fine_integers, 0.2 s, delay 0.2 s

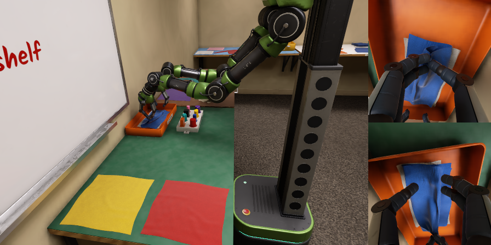R 726 -112 69, 0 0 -100, -100 4 0, 39, tips 0 -29 145, 12 28 147, -12 27 147. L 737 77 68, 1 0 -100, 100 7 1, 0, tips 0 6 143, 12 -8 145, -12 -8 145. Base. Camera 263 1164 614, 21 -86 -46, -98 -21 -6
72601,-11191,6924,-21709,22664,59,3934,0,-2865,14522,1152,2816,14668,-1152,2741,14655,73706,7695,6825,21328,22925,64,0,0,555,14322,1151,-756,14477,-1151,-754,14481,0,0,0

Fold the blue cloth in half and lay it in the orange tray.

72588,-11196,6931,-21708,22663,58,3990,0,-2922,14496,1152,2847,14645,-1151,2779,14663,74401,7212,8697,21246,22838,251,0,0,367,14309,1151,-557,14483,-1152,-498,14447,0,-7,-2
